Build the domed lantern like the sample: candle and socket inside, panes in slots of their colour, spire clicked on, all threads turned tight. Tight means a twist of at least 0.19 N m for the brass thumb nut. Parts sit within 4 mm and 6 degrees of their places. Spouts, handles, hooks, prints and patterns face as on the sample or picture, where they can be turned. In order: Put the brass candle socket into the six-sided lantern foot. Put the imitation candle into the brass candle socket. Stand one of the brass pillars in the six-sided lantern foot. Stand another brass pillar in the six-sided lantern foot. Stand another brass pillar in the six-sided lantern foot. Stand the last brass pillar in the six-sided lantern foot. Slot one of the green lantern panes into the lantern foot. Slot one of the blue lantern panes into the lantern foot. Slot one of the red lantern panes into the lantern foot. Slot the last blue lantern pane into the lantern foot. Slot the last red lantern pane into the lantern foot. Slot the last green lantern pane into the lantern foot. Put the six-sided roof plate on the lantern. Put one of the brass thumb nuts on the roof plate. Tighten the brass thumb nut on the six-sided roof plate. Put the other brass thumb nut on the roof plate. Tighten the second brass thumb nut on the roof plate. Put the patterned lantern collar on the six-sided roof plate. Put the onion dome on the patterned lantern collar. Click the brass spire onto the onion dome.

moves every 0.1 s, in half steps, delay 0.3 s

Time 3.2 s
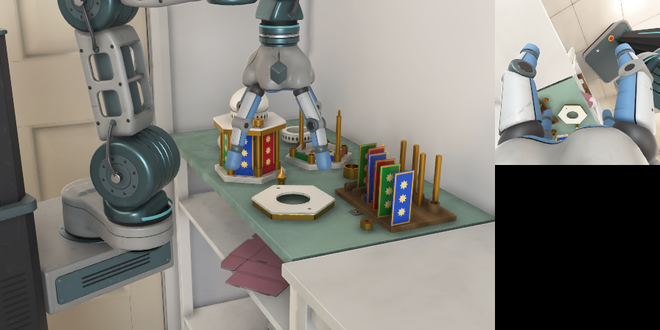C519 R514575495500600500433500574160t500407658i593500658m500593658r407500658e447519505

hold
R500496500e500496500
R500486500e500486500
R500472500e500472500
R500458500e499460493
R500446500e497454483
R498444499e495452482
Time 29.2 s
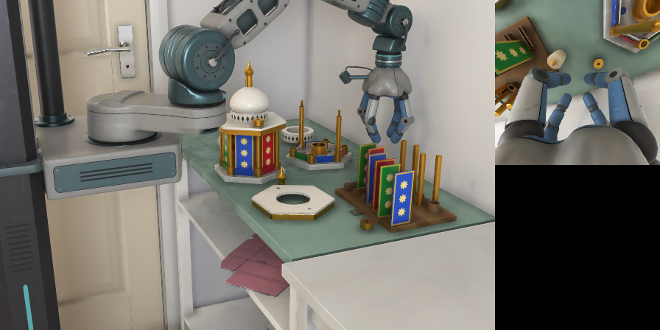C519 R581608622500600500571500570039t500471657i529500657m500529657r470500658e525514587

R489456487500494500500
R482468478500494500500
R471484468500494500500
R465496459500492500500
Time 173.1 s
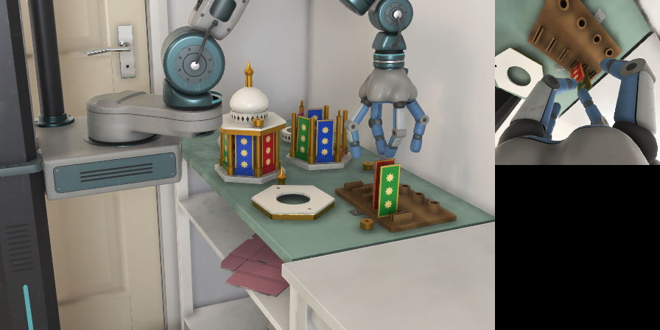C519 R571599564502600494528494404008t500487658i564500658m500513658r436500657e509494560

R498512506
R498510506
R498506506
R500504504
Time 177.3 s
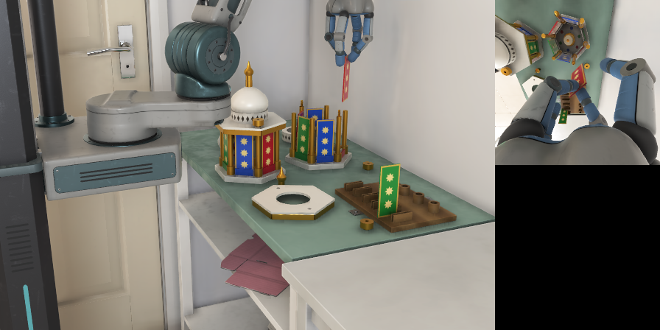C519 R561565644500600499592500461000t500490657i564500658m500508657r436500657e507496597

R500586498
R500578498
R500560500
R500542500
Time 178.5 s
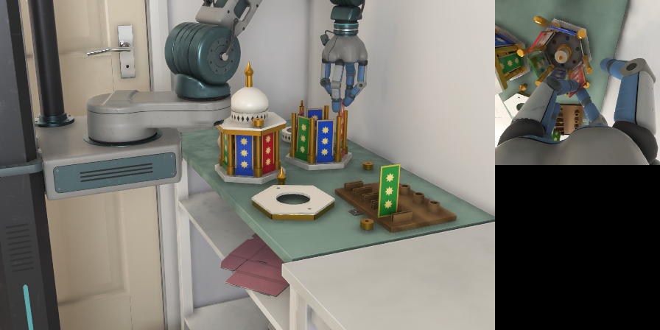C519 R561594650500600500593500463000t500490657i564500658m500508657r436500657e512502603

R500502500
R502506500
R502508500
R504510500
R502510498
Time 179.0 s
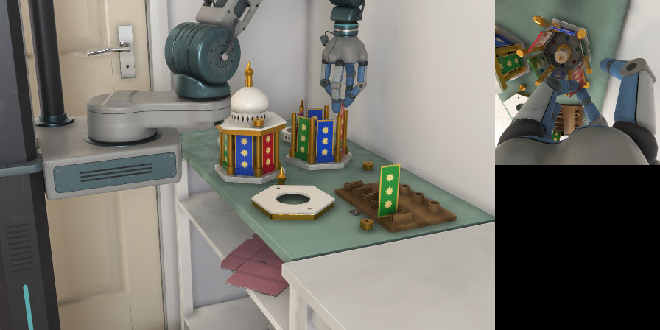C519 R561594650500600500593500463000t500490657i564500658m500508657r436500657e512502603

R502510498
R502510500
R502510500
R500510500
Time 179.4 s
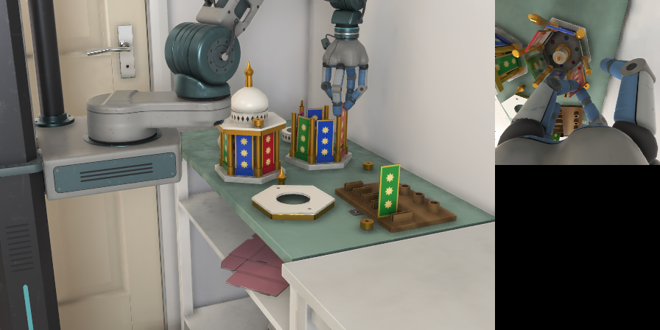C519 R561596650500600500593500463000t500490657i564500658m500508657r436500657e513503604

R498510500
R498512500
R500512500
R500510500
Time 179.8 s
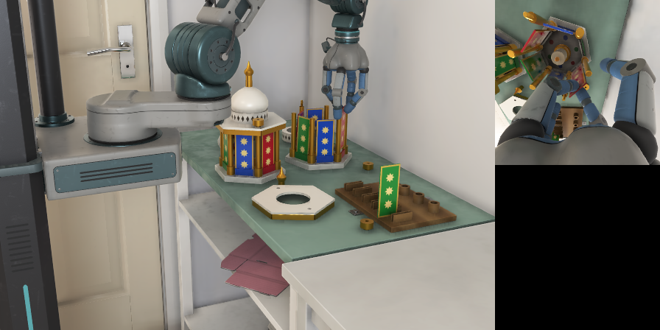C519 R562598650500600500593500463000t500490657i564500658m500508657r436500657e514504604

R496508500
R494508502
R494508502
R494508502
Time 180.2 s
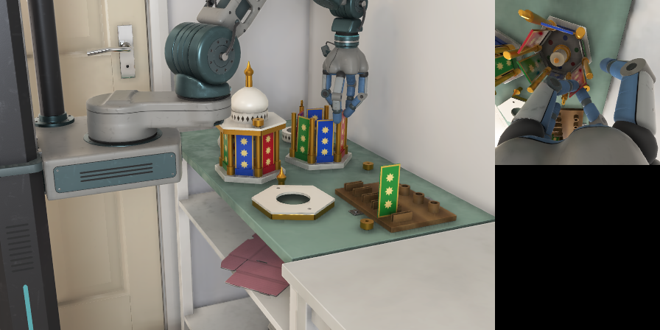C519 R562601650500600500593500463000t500490657i564500658m500508657r436500657e514505605

R496508502
R498510502
R498510500
R498508500
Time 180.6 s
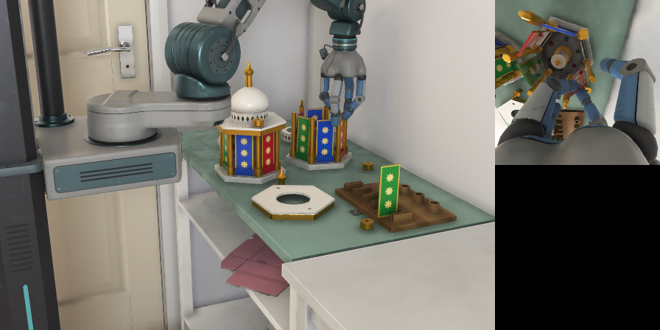C519 R560603650500600500593500463000t500490657i564500658m500508657r436500657e514505605

Rt500500501m500499499
R500500500
Rt500501501
Rt500503500m500498498
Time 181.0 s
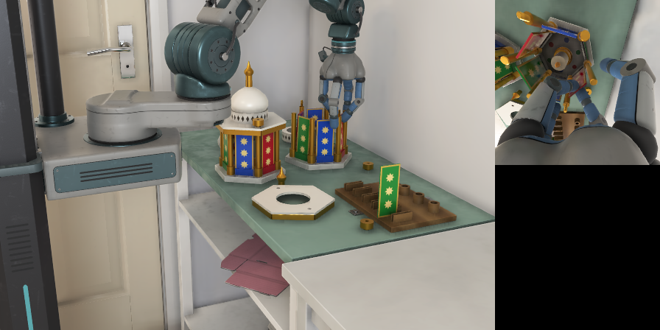C519 R560604650500600500593500463000t500490657i564500658m500508657r436500657e514505605

Rt500504498m500497498
Rt500504497m500496498
hold
Rt500499500m500499500
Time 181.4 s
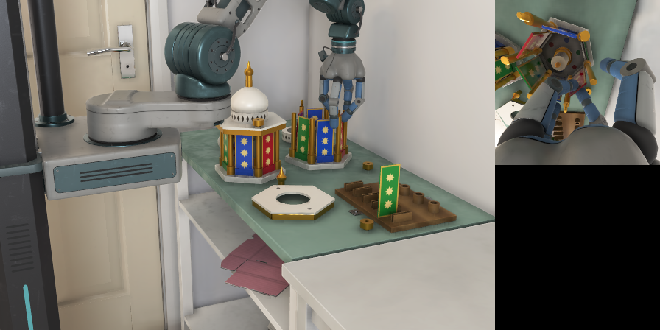C519 R560604650500600500593500463000t500490659i564500658m500509657r436500657e514505605

R504500496t500499500
R508500495
hold
hold
hold
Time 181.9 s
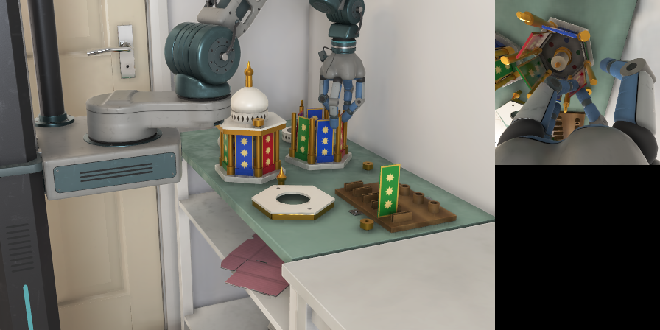C519 R560604650500600500593500464001t500489658i564500658m500509657r436500657e514505605

Rt500499500m500501500
hold
Rt500499500
Rt500499500m500501500
Rt500499500m500501500
hold
